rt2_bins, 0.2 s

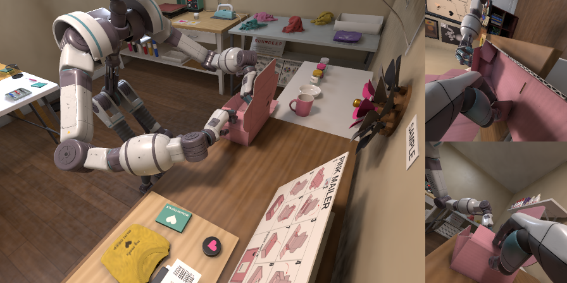R 717 -112 93, 10 70 -71, 9 70 71, 29, tips 22 34 153, 30 84 155, 6 83 154. L 770 133 53, 68 -6 -73, 9 100 1, 0, tips 21 -47 152, 28 -65 154, 7 -64 154. Base. Camera 1052 -806 698, -38 64 -67, 88 47 -6

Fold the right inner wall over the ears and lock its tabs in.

0 128 133 122 128 128 130 194 128 128 128 128 128 128 128 128 128 128 128 129 128 128 128 254 127 136 132 128 122 131 128 126 129 128 128 128
